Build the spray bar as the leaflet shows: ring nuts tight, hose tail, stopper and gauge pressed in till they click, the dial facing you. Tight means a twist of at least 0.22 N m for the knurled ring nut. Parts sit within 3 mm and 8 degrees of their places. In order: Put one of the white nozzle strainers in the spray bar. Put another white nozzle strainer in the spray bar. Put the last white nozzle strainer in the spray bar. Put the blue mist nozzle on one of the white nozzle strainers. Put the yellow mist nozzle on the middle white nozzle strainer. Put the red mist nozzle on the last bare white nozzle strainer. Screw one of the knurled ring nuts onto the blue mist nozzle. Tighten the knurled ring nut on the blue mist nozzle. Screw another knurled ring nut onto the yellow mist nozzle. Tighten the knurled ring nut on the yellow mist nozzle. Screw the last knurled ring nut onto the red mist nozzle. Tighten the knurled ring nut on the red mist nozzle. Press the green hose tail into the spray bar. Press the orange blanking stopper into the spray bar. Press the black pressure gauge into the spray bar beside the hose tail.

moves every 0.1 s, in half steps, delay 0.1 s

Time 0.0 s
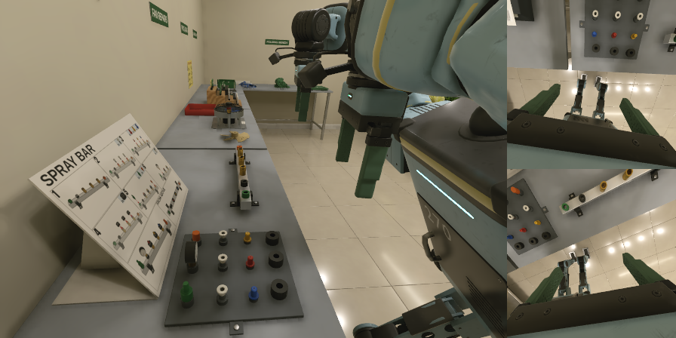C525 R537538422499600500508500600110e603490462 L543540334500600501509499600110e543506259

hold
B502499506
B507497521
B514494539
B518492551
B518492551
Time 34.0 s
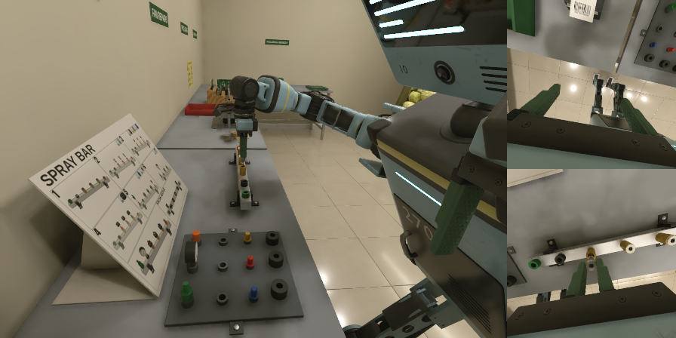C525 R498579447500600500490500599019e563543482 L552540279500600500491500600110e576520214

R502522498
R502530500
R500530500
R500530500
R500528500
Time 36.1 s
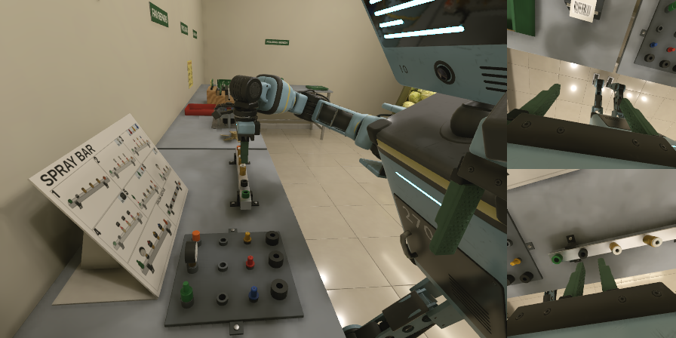C525 R499577426500600500490500600025e552541476 L552540279500600500491500600110e576519214

R511512394
R509514394
R509516396e446492444
R509516396e446490438
R509514396500500500500e446492432
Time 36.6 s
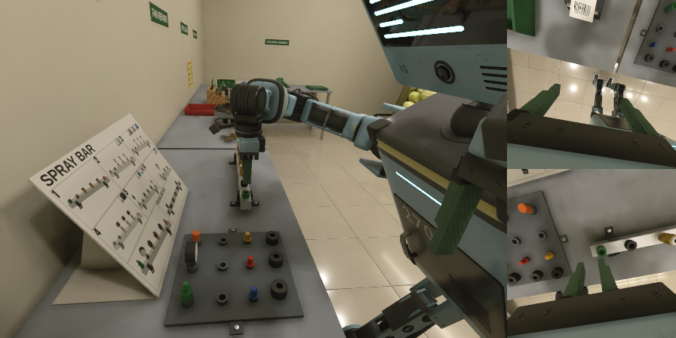C525 R502580397500600500490500600025e537539461 L552540279500600500491500600110e576519214

R509514394e448494426
R509514396
R509516396
R509516396
R509514396
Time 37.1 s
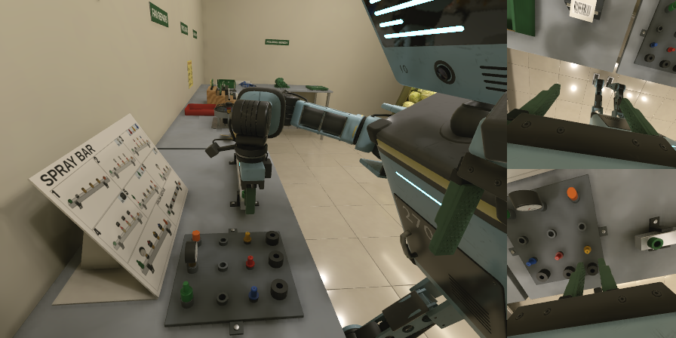C525 R504584368500600500490500600025e523539439 L552540279500600500491500600110e576519214

R509514396e471498405
R509516394e477498401
R509520398e483504403
R509530406e489512410
R506540430e494516432
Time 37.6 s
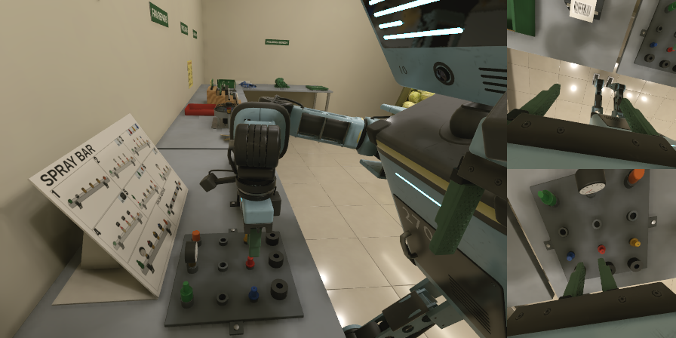C525 R507589339501600500490500600025e518540413 L552540279500600500491500600110e576520214

R503542460
R500532484
hold
R500500500500500502500
R500498500
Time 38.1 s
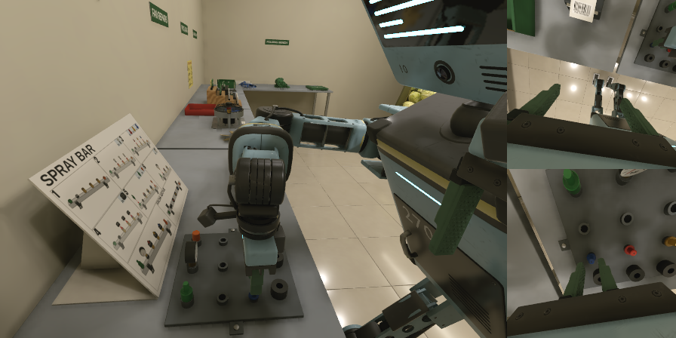C525 R507597331500600500490500600025e517543407 L552540279500600500491500600110e576519214

R500500500
R498508500
R498520500
R500526500
R500528500
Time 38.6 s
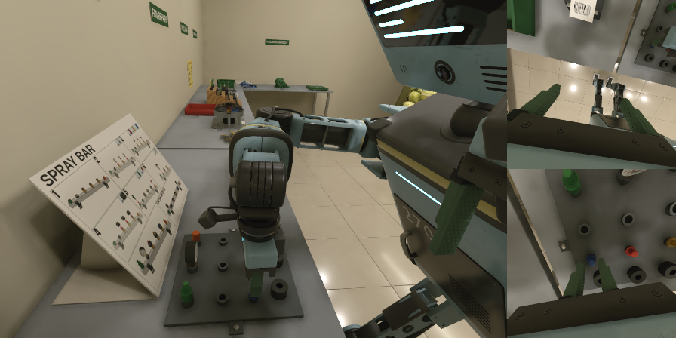C525 R507599331500600500490500600025e517545407 L552540279500600500491500600110e576519214

R500520502
R500510502
hold
hold
R500500500500500500496
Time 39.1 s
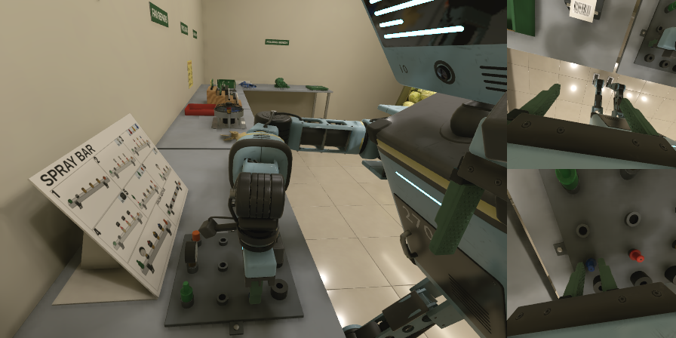C525 R507603331500600500490500600025e517546407 L552540279500600500491500600110e576519214

hold
R500500500500500500496
hold
R500500500500500500496
hold
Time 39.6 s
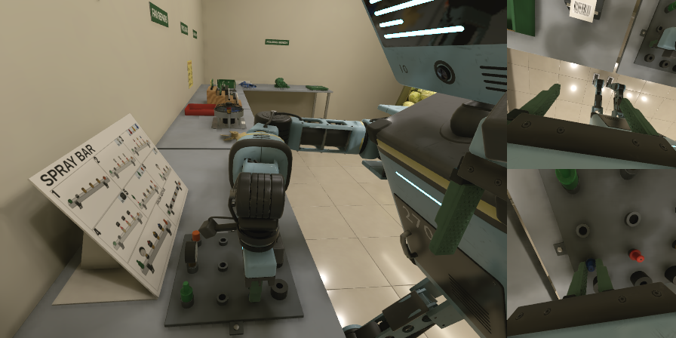C525 R507603331500600500490500600013e517546407 L552540279500600500491500600110e576519214

R500500500500500500496
hold
hold
R500500498500500500497
hold
hold
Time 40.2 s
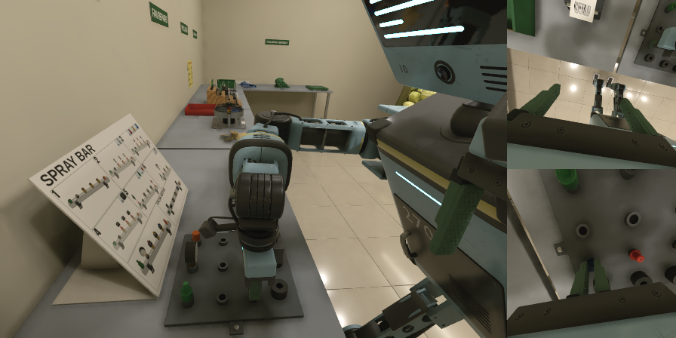C525 R507603331500600500490500600011e517546407 L552540279500600500491500600110e576519214

hold
R500478502
R500454506
R497430520
R497420540e505458536
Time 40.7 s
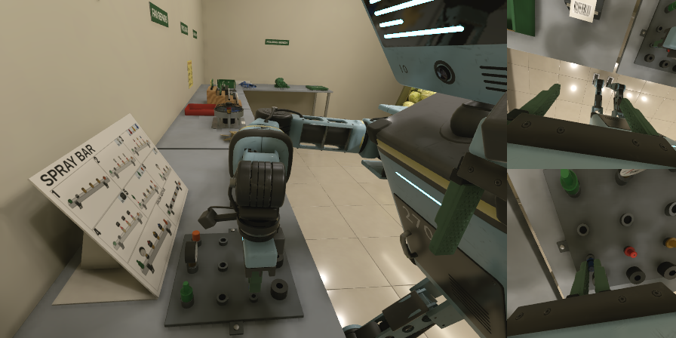C525 R507594333500600500490500600011e517542409 L552540279500600500491500600110e576519214

R494438570e508466566
R491462592e511478584
R491478604500500498500
R491488606
R491492606
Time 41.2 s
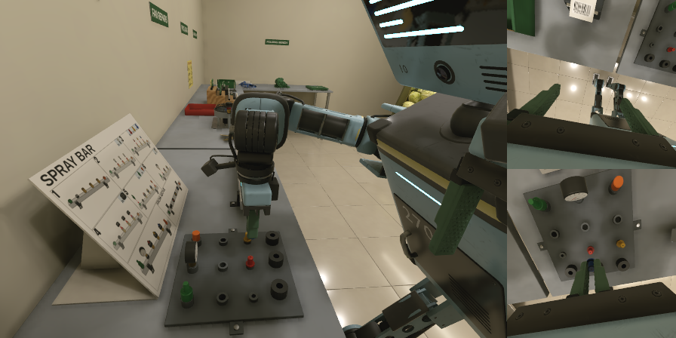C525 R505583358500600500490500600011e521537432 L552540279500600500491500600110e576520214

R491492606
R491492606e539504587
R491492606e543502583
R491492606e552502582
R491492604e552506574
